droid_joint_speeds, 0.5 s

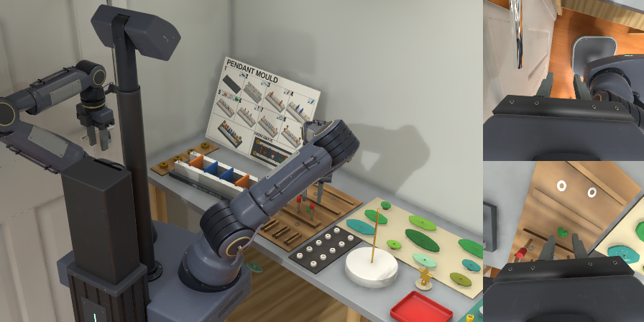R joints 25 43 40 94 -52 66 14, 498 -210 47, 0 0 -100, 38 -92 0, 33. L joints -21 -37 -21 125 -32 92 -1, 183 341 214, 0 0 -100, -9 -100 0, 40. Torso joints 475. Camera -1077 -991 1236, 71 47 -52, 55 -84 0

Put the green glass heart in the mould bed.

[-0.01, 0.12, -0.06, 0.01, -0.10, -0.10, -0.09, 0.70, 0.00, 0.00, 0.00, 0.00, 0.00, 0.00, 0.00, 0.63, 0.000]
